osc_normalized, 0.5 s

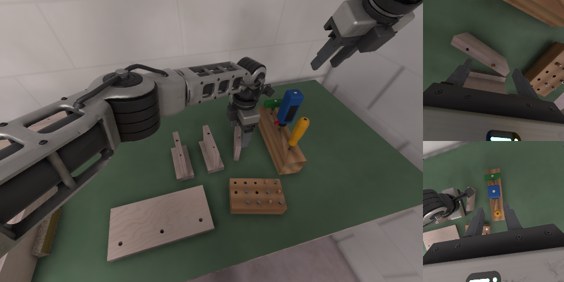R 507 -250 345, 41 8 -91, 23 -97 1, 38. L 516 -87 103, 0 0 -100, -96 -28 0, 82. Base. Head 0 50. Camera 117 1 537, 64 1 -77, 1 -100 0

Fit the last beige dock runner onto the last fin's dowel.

[-0.004, -0.258, -0.001, -0.002, 0.027, 0.095, 0.30, -0.057, 0.181, 0.433, -0.017, 0.011, -0.148, -0.50, 0.000, 0.000, 0.000, 0.000, 0.000]
